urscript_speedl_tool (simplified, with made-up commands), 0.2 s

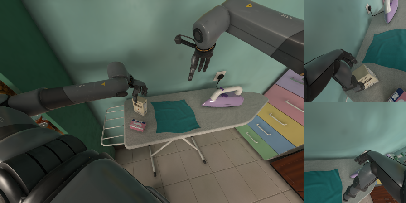R 206 242 458, 0 100 0, 55 0 84, 96, tips 17 -13 122, 29 106 124, 6 107 125, -18 107 121. L -72 392 452, 0 100 -1, -50 -1 -86, 66, tips 17 -6 124, 27 -88 125, 6 -89 125, -16 -89 121. Camera 1409, 0 69 73, 100 0 0

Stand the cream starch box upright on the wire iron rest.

right: speedl(in_tool([0.000, 0.000, 0.000, 0.00, 0.00, 0.00]), a=5)
right: rq_move(0)
right: set_thumb([0.000, 0.000, 0.000])
right: set_index([0.000, 0.000, 0.000])
right: set_middle([0.000, 0.000, 0.000])
right: set_ring([0.000, 0.000, 0.000])
left: speedl(in_tool([-0.002, 0.004, 0.113, 0.00, 0.00, 0.00]), a=5)
left: rq_move(79)
left: set_thumb([0.000, 0.000, 0.000])
left: set_index([0.000, 0.000, 0.000])
left: set_middle([0.000, 0.000, 0.000])
left: set_ring([0.000, 0.000, 0.000])
